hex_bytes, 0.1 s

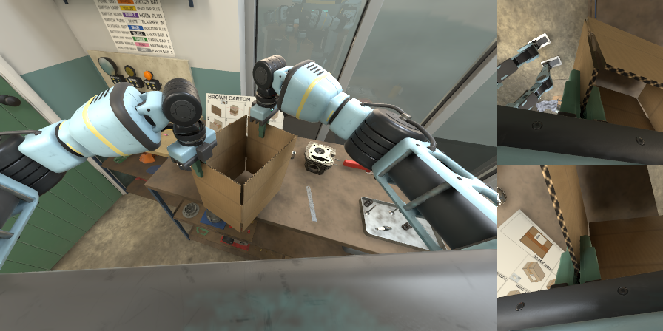R 51 366 494, -3 100 5, -56 3 -83, 3. L -136 363 309, -3 100 0, 55 2 83, 3. Base. Head -3 47. Camera 652, 0 74 68, 100 0 0

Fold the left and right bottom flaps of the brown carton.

7F3800804800800800F747F87FD80D800800800F7E800800800800800
